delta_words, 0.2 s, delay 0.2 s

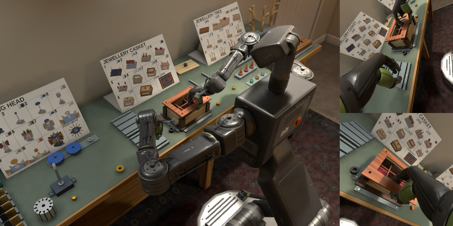R 115 1021 1198, -2 100 5, -66 -5 75, 28, tips 15 24 124, 24 67 125, 6 67 125, -10 43 56, -22 42 51. L -62 1000 972, 1 100 0, -13 0 -99, 13, tips 15 -33 124, 23 -61 125, 6 -61 126, -9 -40 66, -21 -39 59. Base. Camera 1125, -1 67 75, 100 1 0

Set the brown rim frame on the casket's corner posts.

R down 7 tipaway 0 close 15t502518496i499491497m500492497r500500500l500500500 L right 0t500501500i501499501m500500500r500500500l500500500 B500500500
